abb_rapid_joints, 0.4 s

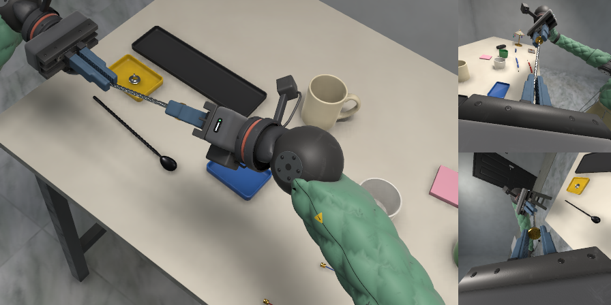R joints -58 100 74 115 -48 37 -160, 728 -369 304, 55 76 -34, 32 -57 -75, 24. L joints 68 -3 -34 65 -62 91 -57, 820 -243 255, -58 -80 -13, -81 58 0, 6. Torso joints 467. Camera 238 -400 922, 57 -5 -82, 4 -100 9
T_ROB_R: MoveAbsJ [-58.2,99.5,74.0,114.8,-47.7,36.7,-159.8], vmax, fine, tool0;
T_ROB_R: g_MoveTo 23.7;
T_ROB_L: MoveAbsJ [68.0,-3.5,-34.2,64.7,-61.5,90.9,-57.3], vmax, fine, tool0;
T_ROB_L: g_MoveTo 5.6;
Set_torso [467.3];

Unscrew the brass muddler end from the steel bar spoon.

T_ROB_R: MoveAbsJ [-58.2,99.5,74.0,114.7,-47.5,36.8,-159.9], vmax, fine, tool0;
T_ROB_R: g_MoveTo 36.7;
T_ROB_L: MoveAbsJ [67.9,-3.5,-34.1,64.6,-61.3,90.9,-57.4], vmax, fine, tool0;
T_ROB_L: g_MoveTo 0.2;
